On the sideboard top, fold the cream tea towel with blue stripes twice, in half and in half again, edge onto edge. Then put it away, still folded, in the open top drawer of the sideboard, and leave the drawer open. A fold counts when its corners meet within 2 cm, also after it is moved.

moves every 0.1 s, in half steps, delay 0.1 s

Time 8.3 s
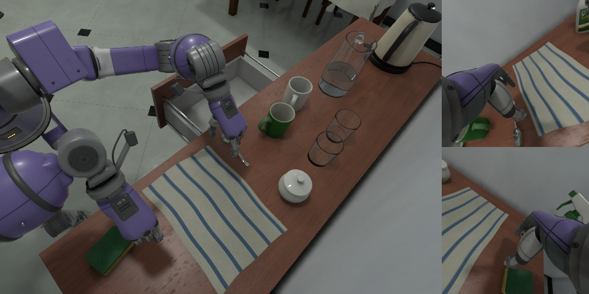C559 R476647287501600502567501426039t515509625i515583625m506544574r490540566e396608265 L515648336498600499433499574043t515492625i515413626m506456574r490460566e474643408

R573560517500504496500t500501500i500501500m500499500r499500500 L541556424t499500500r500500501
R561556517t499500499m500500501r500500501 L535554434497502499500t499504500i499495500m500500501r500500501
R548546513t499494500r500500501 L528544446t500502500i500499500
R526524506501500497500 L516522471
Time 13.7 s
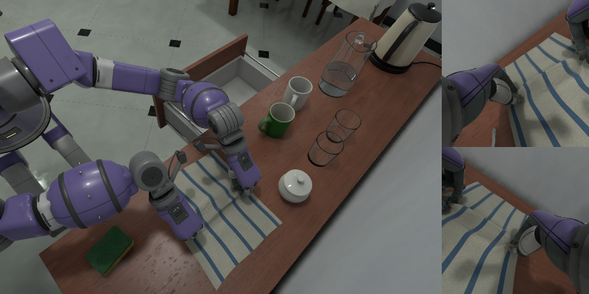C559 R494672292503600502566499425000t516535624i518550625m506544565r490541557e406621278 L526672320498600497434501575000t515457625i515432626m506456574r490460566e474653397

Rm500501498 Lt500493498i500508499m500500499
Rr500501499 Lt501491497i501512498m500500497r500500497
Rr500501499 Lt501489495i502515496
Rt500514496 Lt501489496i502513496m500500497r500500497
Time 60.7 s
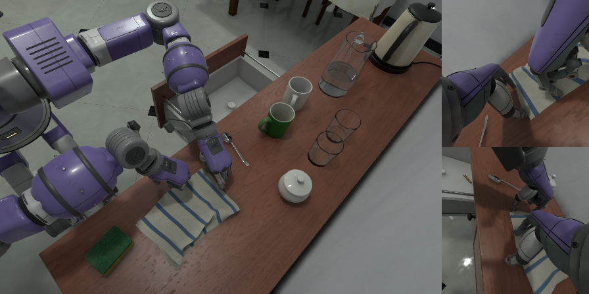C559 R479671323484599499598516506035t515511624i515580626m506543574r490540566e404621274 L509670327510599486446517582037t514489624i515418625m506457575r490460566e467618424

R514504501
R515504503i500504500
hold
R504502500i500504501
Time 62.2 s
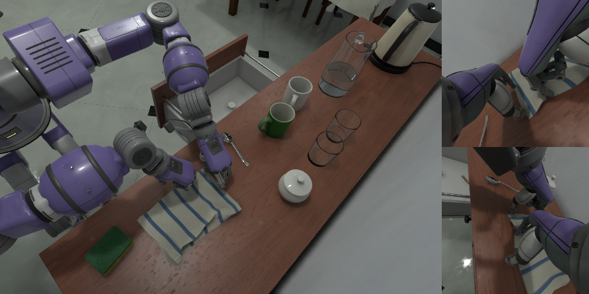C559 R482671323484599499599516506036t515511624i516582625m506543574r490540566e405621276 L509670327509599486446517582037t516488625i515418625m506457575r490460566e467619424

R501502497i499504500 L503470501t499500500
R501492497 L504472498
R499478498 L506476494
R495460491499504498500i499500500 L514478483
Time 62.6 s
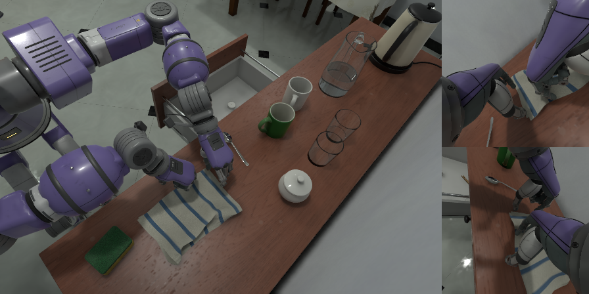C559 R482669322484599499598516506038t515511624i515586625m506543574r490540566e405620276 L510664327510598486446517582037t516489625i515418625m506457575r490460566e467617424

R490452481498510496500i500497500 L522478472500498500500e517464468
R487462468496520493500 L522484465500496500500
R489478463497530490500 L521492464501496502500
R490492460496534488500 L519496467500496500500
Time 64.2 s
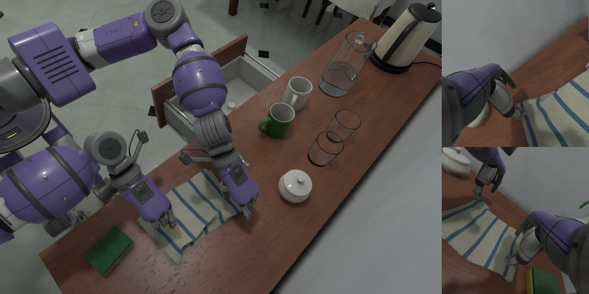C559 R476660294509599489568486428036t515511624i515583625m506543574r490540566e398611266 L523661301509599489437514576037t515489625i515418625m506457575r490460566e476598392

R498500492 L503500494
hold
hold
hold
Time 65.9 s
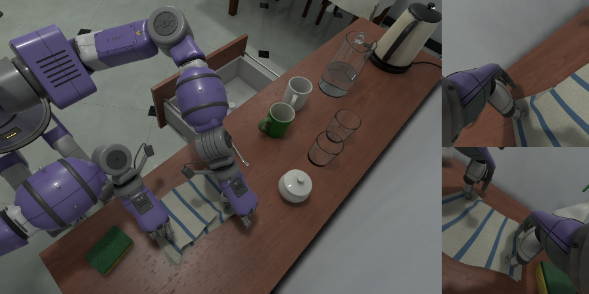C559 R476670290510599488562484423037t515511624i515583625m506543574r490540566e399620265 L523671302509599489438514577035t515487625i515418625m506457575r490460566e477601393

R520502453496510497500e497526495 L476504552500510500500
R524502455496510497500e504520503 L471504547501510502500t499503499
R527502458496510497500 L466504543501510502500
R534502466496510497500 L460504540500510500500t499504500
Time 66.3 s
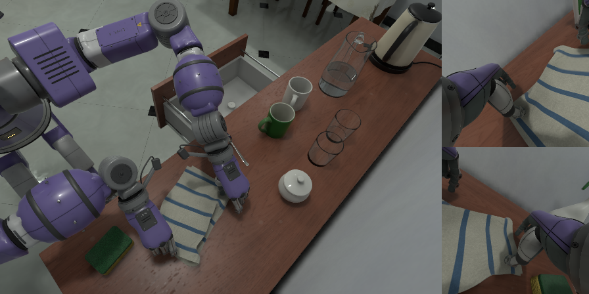C559 R480670281511598485556482419038t515510624i515583625m506543574r490540566e399623265 L518671312509599488443515581034t515486624i515418625m506457575r490460566e474605406

R539502467496510497500 L458502536500510500500t500504500
R539502475495510498500t500502501 L458502527500510500500
R534502479496508497500 L461502521501508502500
R521494489 L475494513
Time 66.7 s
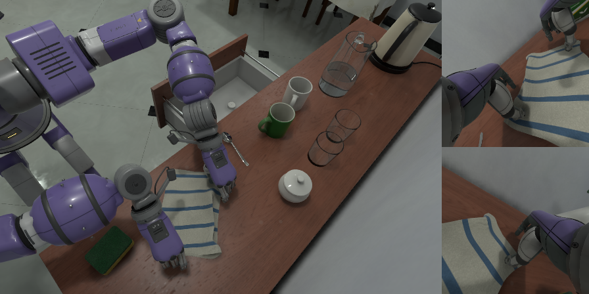C559 R488670275510598483550480416037t514511624i515583625m506543574r490540566e403623271 L509671319508599487449515585037t514489624i515418625m506457575r490460566e471610416

R509486495 L491484505t501503501
R501468502499502498500t501501500 L500468496499504503500t501501501
R497458511501504497500t500499500 L501458490500508504500t500498500
R492464527509506495500t500499499 L500464484501512511500
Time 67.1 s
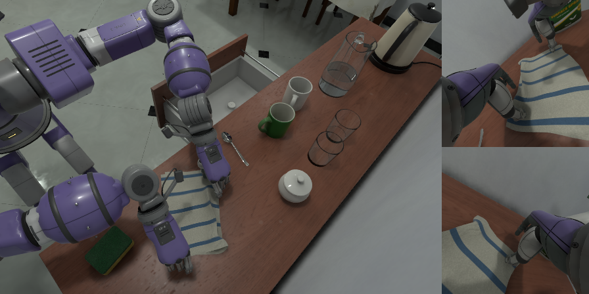C559 R489664275511598482548479415036t515512625i515583625m506543574r490540566e403620272 L507665319506599487452514587039t515491625i515418625m506457575r490460566e470609417

R488480545515510494500 L500480479503516514500t500498500
R484492559519514490500 L501490472503518519500
R481496570521514489500e504496507 L502494470504520520500
R480498568522514490500e505492509 L501496468502522520500
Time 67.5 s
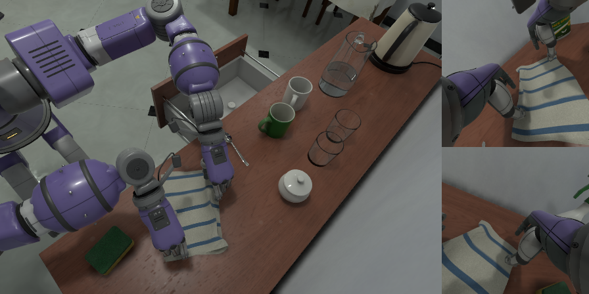C559 R487662285516598492541486410036t515511624i515583625m506543574r490540566e403619273 L507662315494599490460507592037t515489624i515418625m506457575r490460566e473604409

R481498567522514490500e507486512 L499498469502524520500
R483500561520514491500e503486510 L500498470502520520500
R485500549517512493500e502488508 L499498473502518517500
R490500528e503498505 L499498485
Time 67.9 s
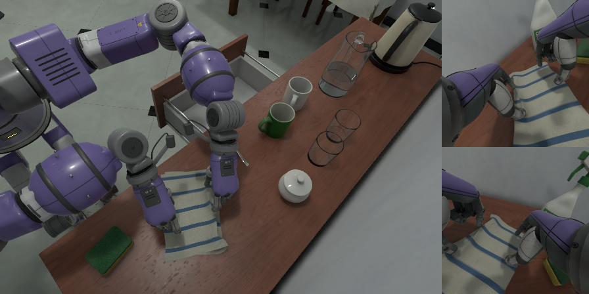C559 R483661300524597506530499405037t515511624i515583625m506543574r490540566e404617275 L506661308477597494476500597037t515489624i515418625m506457575r490460566e477604398

R497500511504502498500 L499500494499504503500
hold
hold
hold
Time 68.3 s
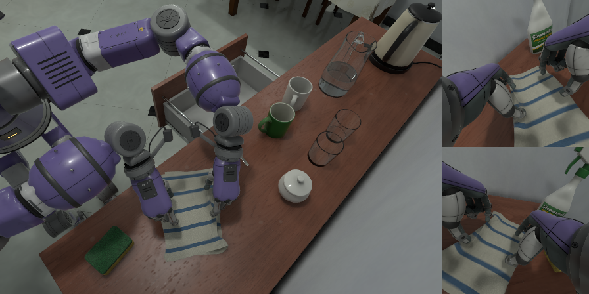C559 R482661301525597507529500404037t515511624i515583625m506543574r490540566e404617275 L506661307476597494478500598037t515489624i515418625m506457575r490460566e477605397

R506514503501512497500 L506514494501510502500
R511528508501522497500 L509528488500522504500
R511538508501518497500 L507538487500518504500
R506540503 L503540494499510503500
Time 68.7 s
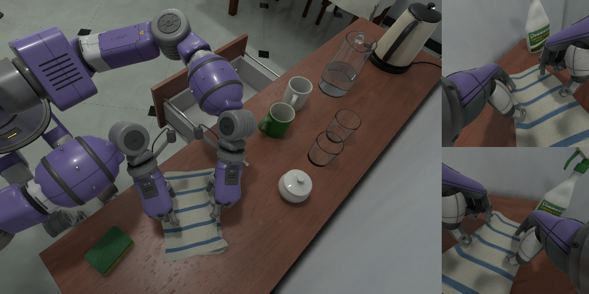C559 R484666302527596505519500402037t515511624i515583625m506543574r490540566e407620279 L507666305473596497488500599037t515489624i515418625m506457575r490460566e479608392

R502532499499504498500 L499532498
R500522500 L500522500
R500520500500500500500 L500520500
R500516500 L500516500
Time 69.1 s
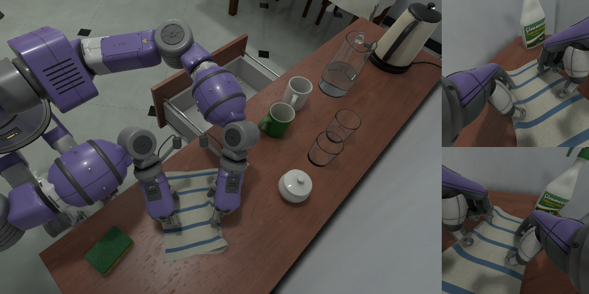C559 R484672302527596504517500401037t515511624i515583625m506543574r490540566e407623280 L507671305472596497490500599037t515489624i515418625m506457575r490460566e480610390

R500510500 L500510500
hold
hold
R500508500t500503500i500497500 L498508501t500498500i500503500
Rt500509500i500492500 Lt500492500i500508500
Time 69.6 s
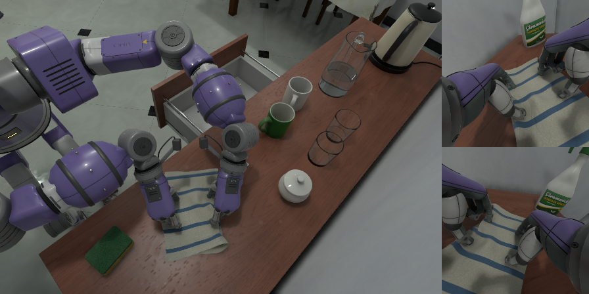C559 R484672302528596504517499401037t515511624i515583625m506543574r490540566e407623279 L507672305473596497490500599037t515489624i515418625m506457575r490460566e480611390

Rt500512500i500488500 Lt500489500i500512500
Rt499512500i500488500 Lt500489500i500512500
Rt499510500i500488500 Lt500489500i500511500
Rt499509500i500487500 Lt499489500i500510500
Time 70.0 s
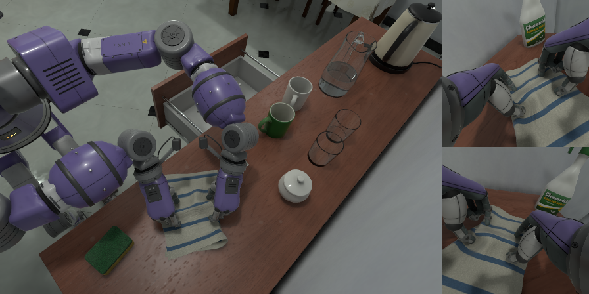C559 R484672302528596504517499401021t516522624i515574626m506543574r490540566e407623279 L507672305473596497490500599023t516481625i515430625m506457575r490460566e480611390

Rt499509500i500488500 Lt499488500i500505500
Rt500506499i501490498 Lt499494500i500506500
Rt502524492i504472490m500500498r500500498 Lt501481495i503519494m500500498r500500498
R501510502t505538481i508460478m500500497r500500497 Lt503464486i507536484m500500497r500500497
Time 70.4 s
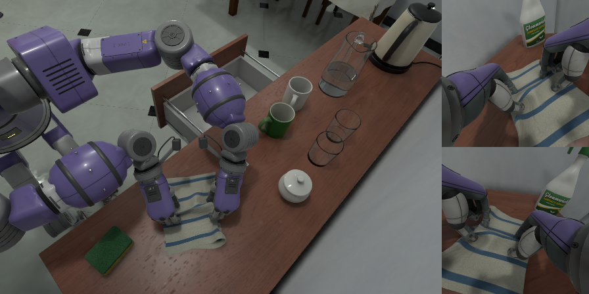C559 R484672302528596504517499401008t516530624i516563625m506543574r490540566e407623279 L507672305473596497490500599015t516476626i515435626m506457575r490460566e480611390

Rt505539479i508463477m500500497 Lt505455477i509542475m500500497
Ri507469480m500500497r500500497 Lt503466481i507530481m500500497r500500497
Rt504533482i506471482m500500497r500500497 Lt502469484i506527484m500500497r500500497
Rt504529485i506473485m500500497 Lt502472487i505524487m500500497
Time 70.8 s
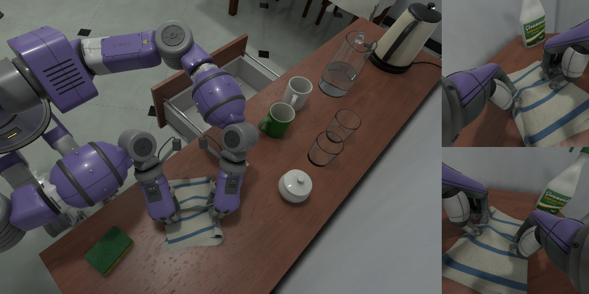C559 R484673302528596504517500401000t516538622i517553622m506544570r490540562e407624279 L507672305473596497490500599000t518464622i517449622m506456570r490460562e480611390

Rt503524489i505477489m500500497r500500497 Lt501477491i504520491m500500497r500500497
Rt502517494i503484494m500500497 Lt500484494i503514494m500500497
Rt501512497i502489497m500500497r500501497 Lt499488496i502509497m500500497r500499497
Rt500508498i500493498m500500497r500501497 L501508502t499491498i501506499m500500497r500499497
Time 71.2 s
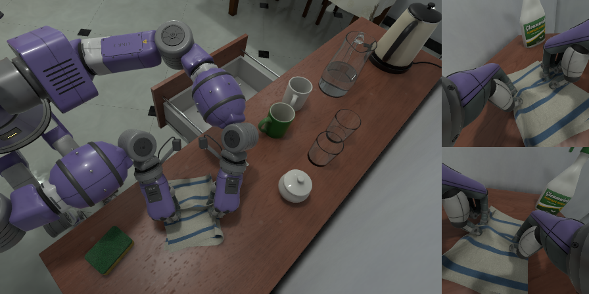C559 R484673302528596504517500401000t517537623i521552623m506544567r490540559e407624279 L507672305473596497490500599000t518465623i517449623m506456567r490460559e480611390

Rt498507499i496496499m500500497 Lt498494499i500503500m500500497
Rt499505499i498498499m500501498r500501499 Lt498497500i499502500m500499498r500499499
Rt499503499i499499500m500501500 Li500501500
Rt500502499i500500501m500500502r500501502 Lt498498500m500500502r500499502
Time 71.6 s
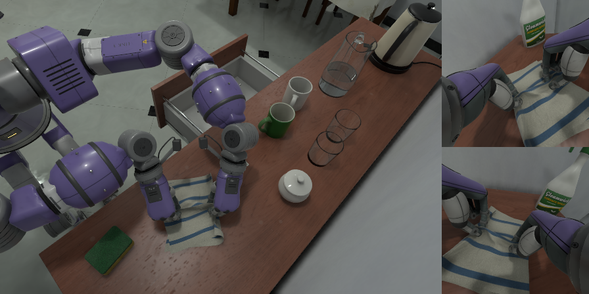C559 R484672302528596504517500401000t516536624i517553624m506544563r490542556e407623279 L507672305473596497490500599000t517465624i517448625m506455564r490458557e480611390

Rt500501500i500500501m500500503r500500503 Lt498498500i500501500m500501503r500500503
Ri500501500m500499504r500499504 Lt498499500i500501500m500501504r500501504
Rm500500504r500499503 Li500501500m500500504r500501503
Rt499502500i499502500m500500504r500499503 Lr500501503
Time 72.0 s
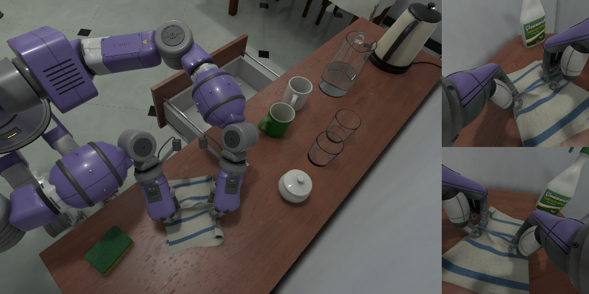C559 R484672302528596504517500401000t516535624i517553624m506544568r490541560e407623279 L507672305473596497490500599000t517465624i517447625m506456568r490459561e480611390

Rt499501500m500500503 Lt499501500i500498500m500500502
Rr500499502 Lt498510500i499487501m500500503r500501503
Rt499500500i500501501m500500502r500500502 Lt498520500i498476501m500500504r500500503
Lt498522500i498474500m500501503r500500503
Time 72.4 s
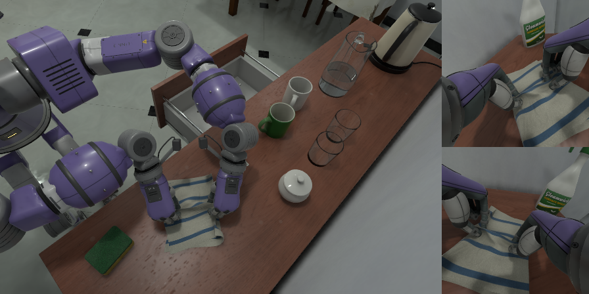C559 R484672302528596504517500401000t516536624i516554624m506544571r490541563e407623279 L507672305473596497490500599005t516468624i516441626m506456571r490460563e480611390

Lt499521500i499476499m500500502r500500502
Lt499516499i500482498m500500501
Lt499513499i500488498
Rm500500501r500499501 Lt499510499
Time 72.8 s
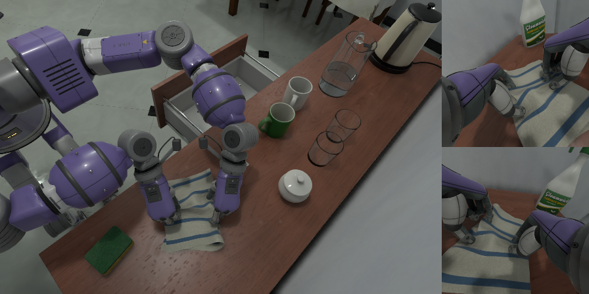C559 R484672302528596504517500401000t516535624i517553625m506544572r490541564e407623279 L507672305473596497490500599039t516489624i515414624m506457574r490460566e480611390

Lt499502501i500500501
Lt499486500i500515501m500500499r500500499
Lt501469496i502531497m500500497r500500497
Lt503454488i505544489
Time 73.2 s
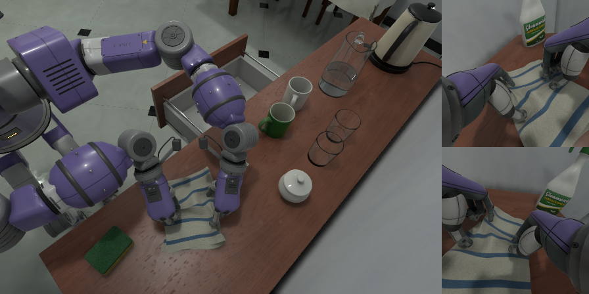C559 R484672302528596504517500401000t516535624i517554625m506544573r490540565e407623279 L507672305473596497490500599035t516488624i515418625m506456573r490460565e480611390

Lt503461487i505536487m500500497r500500497
Lt501481494i501517494m500500497r500500497
Lt499493499i499507499m500500497
Lt499500502i500500502m500500497r500500497
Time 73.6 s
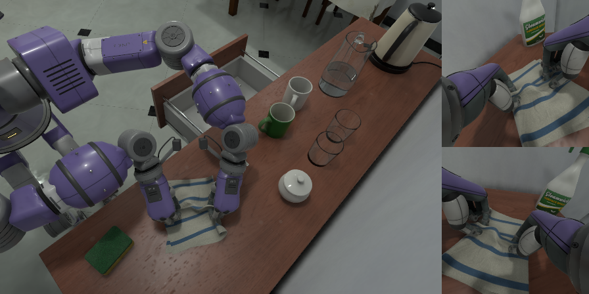C559 R484672302528596504517500401000t516535624i517554625m506544573r490540565e407623279 L507673305472596497490500599000t517460620i517444621m507456569r490460561e480611390

Lt499502502i500498502m500500497r500500497
Lt499502502m500500497
Lt499503501i499498501m500500497r500499498
Lt499503501i499497501m500499499
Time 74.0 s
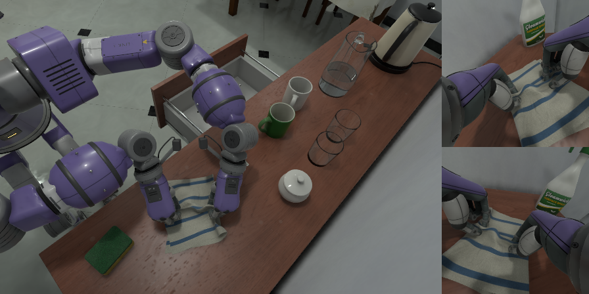C559 R484672302528596504517500401000t516535624i517554625m506544573r490540565e407623279 L507672305473596497490500599000t516461622i517442623m507456566r490460558e480611390

Lt499504501i499497501m500500501r500499501
Lt499504502m500500503r500500502
L502500499t499504502i499497501m500500504r500500503
L502492499t499504502m500500504r500500503
L501484502r500500503
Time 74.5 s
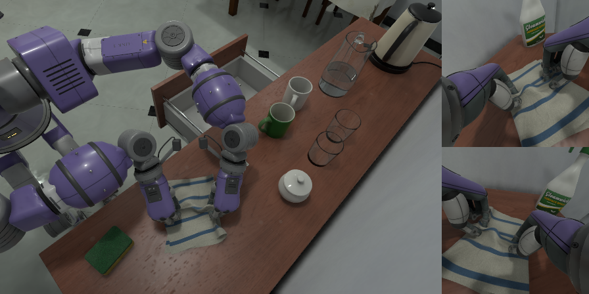C559 R484672302528596504517500401000t516535624i517554625m506544573r490540565e407623279 L507672305473596497490500599003t516465623i516438624m507456568r490459560e480611390

L498480505m500500502r500501503
L499484510t500505500i500498501m499500502r500501505
L499488512t500510500i500492501
L500494509t500515500i500487500m500500502
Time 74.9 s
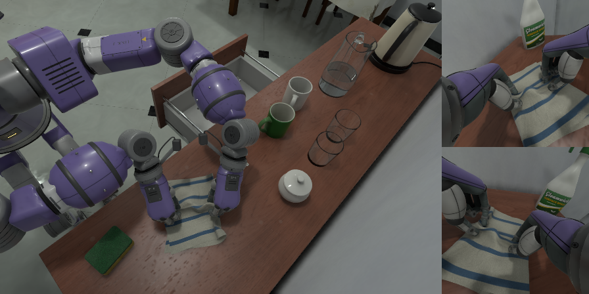C559 R484672302528596504517500401000t516535624i517554625m506544573r490540565e407623279 L506668307473596497490500599010t515471624i515435626m506456571r490460565e479609393

Lt500518500i500483500m500500502
Lm500500502
Lm500500502
hold
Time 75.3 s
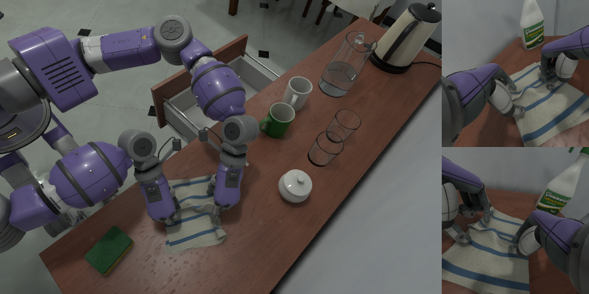C559 R484672302528596504517500401000t516535624i517554625m506544573r490540565e407623279 L506668307473596497490500599036t515488624i515418626m506456573r490460566e479609393

hold
hold
Lt500492500i500506500
Lt500487500i500511500
Lt500488500i500512500
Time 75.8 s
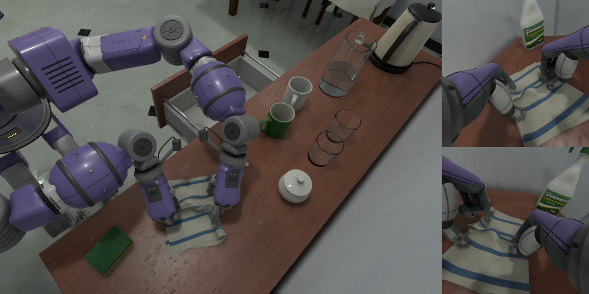C559 R484672302528596504517500401000t516535624i517554625m506544573r490540565e407623279 L506668307473596497490500599028t515483624i515423626m506456574r490460566e479609393

Lt500490500i500512500
Lt500497499i500505499
Lt501482495i502519494m500500498r500500498
Lt500499500i500502500m500500501r499500500
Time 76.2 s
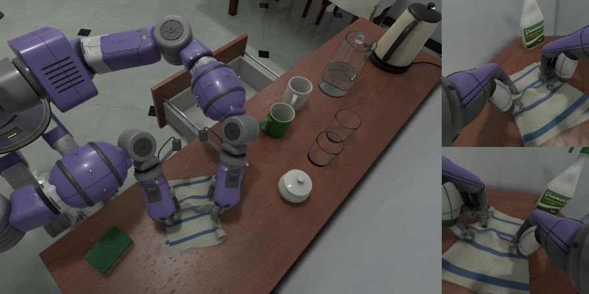C559 R484672302528596504517500401000t516535624i517554625m506544573r490540565e407623279 L506668307473596497490500599011t515472623i516436624m506456574r490460566e479609393

Lt500500501i499499501m500500501r499500500
Lt500497500i500502500m499500500r500499500
Lt503476491i504523490m500500497r501500497
Lt500501501i500498501m499500500r501500500
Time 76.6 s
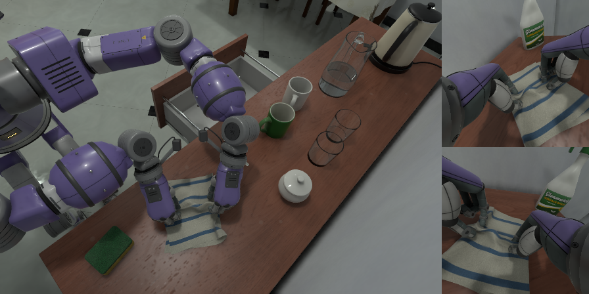C559 R484672302528596504517500401000t516535624i517554625m506544573r490540565e407623279 L506668307473596497490500599000t516462622i517445622m506456573r490459565e479609393

Li498490503m500500501
Lt498512503i497487504
Lt499506501i498494501
Lt500502500i500498500
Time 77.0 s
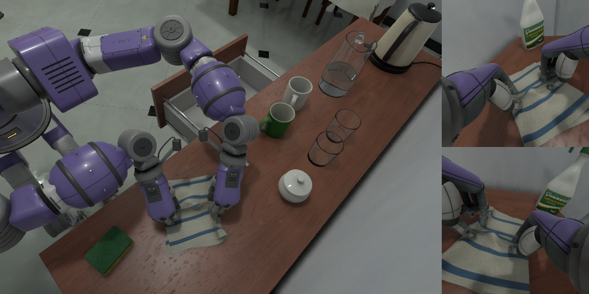C559 R484672302528596504517500401000t516535624i517554625m506544573r490540565e407623279 L506668307473596497490500599012t515472624i515435625m506456574r490460566e479609393

L501504502
L501506502
L501508502
L500510500
L500514500
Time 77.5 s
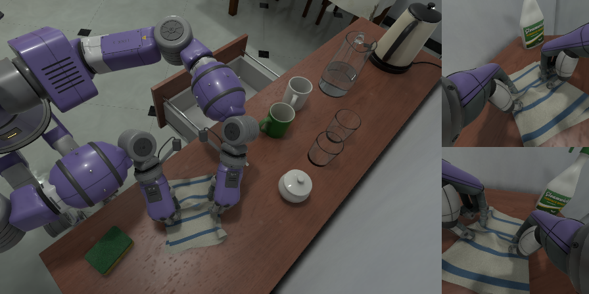C559 R484672302528596504517500401000t516535624i517554625m506544573r490540565e407623279 L506669308473596497490500599011t515472624i516435625m506456574r490460566e479610393

L502516499
L502514499
L500512500
L500510500i499500500
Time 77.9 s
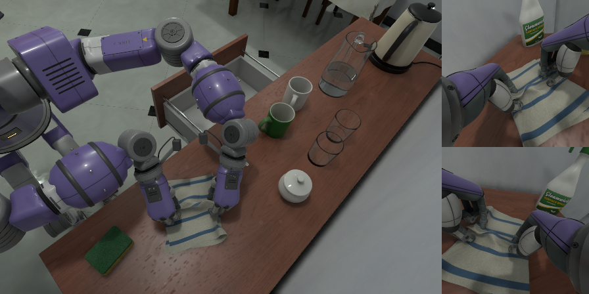C559 R484672302528596504517500401000t516535624i517554625m506544573r490540565e407623279 L507672308473596497490500599011t515472624i516435625m506456574r490460566e479611393

Lt500499500
hold
L500508500
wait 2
Rt499504499i500498499 Lt500495500i500504500
Rt500509498i501494498m500500497r500501498 L501508497
Rt500511497i501491497r500500497 Lt500495500i500504500
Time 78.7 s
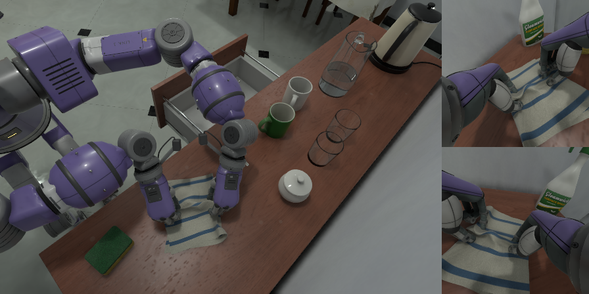C559 R484672302528596504517500401000t516536624i517553625m506544572r490540564e407623279 L506672308473596497490500599009t515470625i515437625m506456574r490460566e480611393

Rm500500497r500500497 Lt500495500i501505500
Rt500511496m500500497r500500497 Lt500496500i501505500
Ri501491496m500500497r500500497 Lt500499500i501506500
Rm500500497 Li500506500
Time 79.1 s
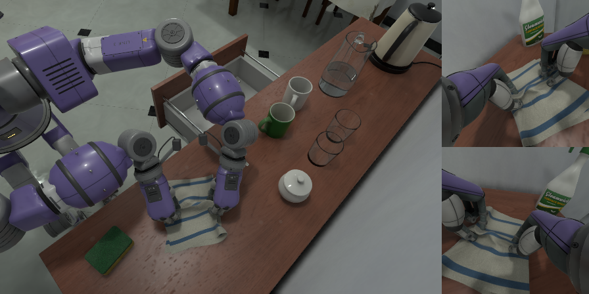C559 R484672302528596504517500401000t516536624i517553625m506544569r490540561e407623279 L506672307473596497490500599006t516469625i516440626m506456574r490460566e480611392

Rm500500497r500501497 Lt499499499i500507499
Rm500500497 Li501508499
Rm500500497r500501498 Lt500494499i501506499
Rr500501498 Lt500489498i501509497m500500499r500500499
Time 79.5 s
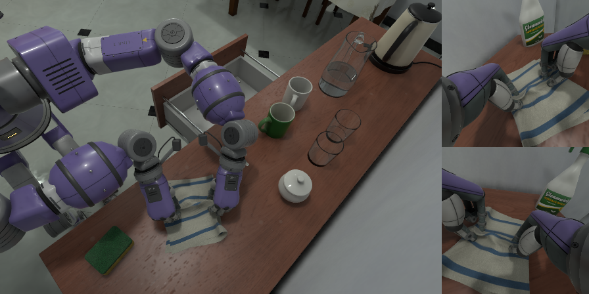C559 R484672302528596504517500401000t516536624i517553624m507544565r490541557e407623279 L506672307473596497490500599006t515471625i516444627m506456574r490460566e480611392

Rm500501498 Lt500484496i502513495m500500497r500500497
Rr500501499 Lt501483495i503514494
Lm500500497r500500497
Rr500501500 L503508501i502512496m500500497r500500497
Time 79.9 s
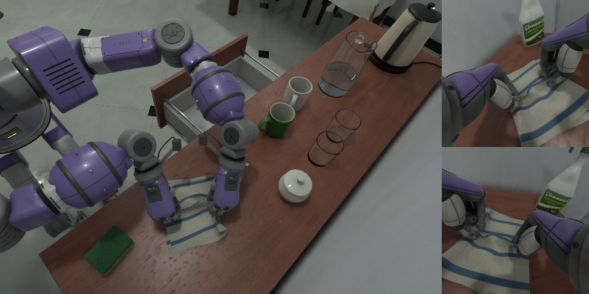C559 R484672302528596505517500401000t516536624i517553624m507545563r490542556e407623279 L506672307473596497490500599000t516464624i517447625m506456571r490460563e480611392

L502508499m500500497
Lt499490497m500500497r500500497
L502508499m500500497r500500497
Lm500500497
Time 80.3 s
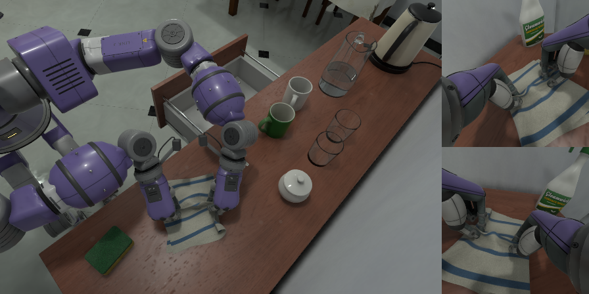C559 R484672302528596504517500401000t516536624i517553624m507545563r490543556e407623279 L506672307473596497490500599000t517464624i517448625m506456567r490459559e480611392

Lm500500497r500499498
Lm500500497
Lm500499498r499499499
Lm500499498r499499499
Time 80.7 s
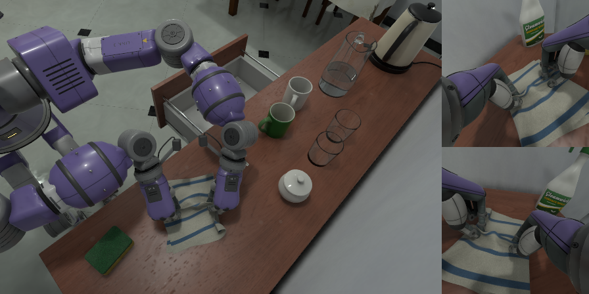C559 R484672302528596504517500401000t516536624i517553624m507545563r490543556e407623279 L506672306473596497490500599000t517464624i517448625m506455563r490458557e480611392

hold
Lr500499499
Rt500508497i501495498m500500501r500500501 Lt500492498i501507497m500500501r500499500
Rt499493501i499510502m500501503r500498504 Lt499507501i499490501m500501505r500501504
Rt499476501i498528502m500497507r500497507 Lt498524501i498471501m500502508r500502508
Rt499471500i498534501m500498510r500499506 Lt498529500i498467500m500501506r500501507
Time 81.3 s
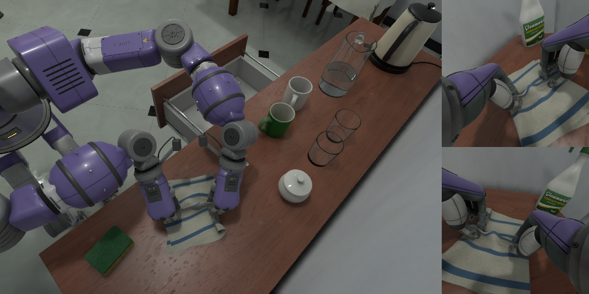C559 R484672302528596504517500401005t516532624i516558625m507545566r490541560e407623279 L507672306473596497490500599005t517468624i516440626m506456567r490459560e480611392

Rt499469499i499535499r500499506 Lt498531499i498467498r500501506
Rt499478498i499527498 Lt498523498i499477497m500499505
Rt500485498i500521497r500499503 Lt499518498i500485497
Rt500489499 Lt498512498i500496499
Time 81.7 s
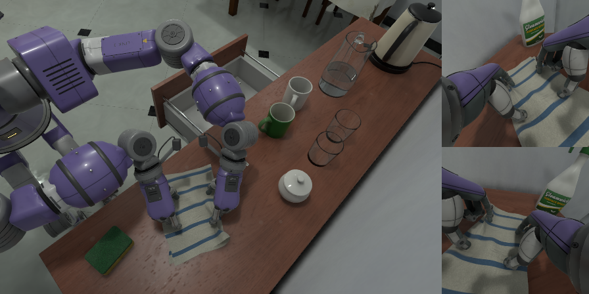C559 R484673302528596504517500401053t516501623i515596624m507543574r490540566e407623279 L507672306473596497490500599055t516500623i515404623m506456574r490460566e480611392

Rt499496500i500501500 Lt498502500i500506501
Rt499515501i500480502m500500499r500500499 Lt499480501i501523502m500500498r500500498
Rt500534498i502462499m500500497r500500497 Lt501462498i503538497m500500497r500500497
Rt502550491i504448490 Lt503449490i505547489m500500497
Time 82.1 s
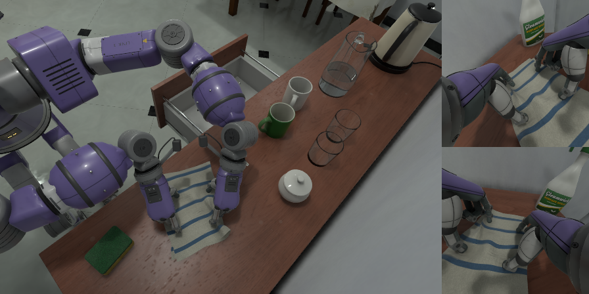C559 R484672302528596504517499401036t516511624i516583625m507543573r490540565e407623279 L507672307473596497490500599032t516487624i516425625m506456573r490460564e480611392

Rt503541489i504458488m500500497r500500497 Lm500500497r500500497
Rt501525492i502477492m500500497r500500497 Lt501481494i501514496m500500497r500500497
Rt500509498i500493499m500500497 Lt499495500i498502501m500500497
Rt499501501i499499502m500500497r500500497 Lt498501502i497498503m500500497r500499497
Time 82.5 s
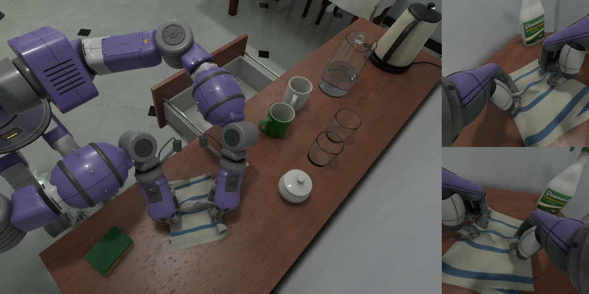C559 R484673302527596504517500401000t516538621i517554621m507543569r490540561e407624279 L507673307473596497490500599000t518462621i519446621m506456569r490460561e480611392

Rt499499501i499502502m500500497r500501497 Lt498502501i498497502m500500497
Rt499498501i499502502m500500497 Lt498502501m500500497r500499497
Rt499497502i499503502m500500497r500501498 Lt498503501i499498501m500500497r500499498
Rt499496502i499504502m500501499r500501499 Lt499504502i499497502m500500499r500499500
